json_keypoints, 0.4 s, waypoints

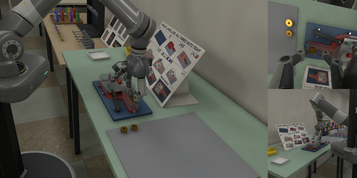R 555 33 947, 0 0 -100, -61 80 0, 21, tips 0 -24 176, 30 124 157, 0 20 178, -30 128 154. Base. Camera 608 -770 1450, -6 86 -51, 99 12 9
{"arm": {"points": [555.6, 32.9, 1066.7, 567.8, 17.1, 946.6, 543.0, 49.6, 946.8], "thumb": [0.0, -24.1, 175.8], "index": [30.3, 124.0, 157.0], "middle": [0.0, 20.0, 177.6], "ring": [-30.3, 127.9, 153.9]}, "base": [0.0, 0.0, 0.000]}

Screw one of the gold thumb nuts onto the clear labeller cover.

{"arm": {"points": [555.6, 32.5, 1065.5, 569.4, 14.3, 945.4, 541.2, 51.5, 945.6], "thumb": [0.0, -27.7, 175.7], "index": [30.3, 124.0, 156.0], "middle": [0.0, 23.7, 177.7], "ring": [-30.3, 127.7, 154.1]}}
